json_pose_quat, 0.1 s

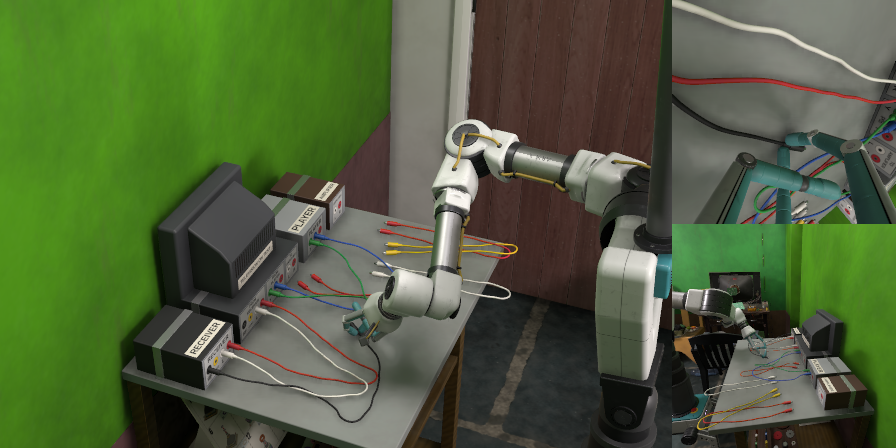R 574 -70 9, 49 -37 -79, 63 -47 62, 35, tips 0 53 154, 8 4 199, -8 4 200. Base. Camera -83 1517 1454, 34 -76 -56, -92 -40 -1
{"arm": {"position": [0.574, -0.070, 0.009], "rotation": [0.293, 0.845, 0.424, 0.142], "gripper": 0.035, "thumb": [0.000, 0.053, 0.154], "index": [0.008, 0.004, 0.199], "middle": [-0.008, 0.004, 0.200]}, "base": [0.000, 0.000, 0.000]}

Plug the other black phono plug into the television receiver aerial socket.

{"arm": {"position": [0.575, -0.070, 0.012], "gripper": 0.020, "index": [-0.004, 0.002, 0.195], "middle": [0.005, 0.003, 0.195]}}
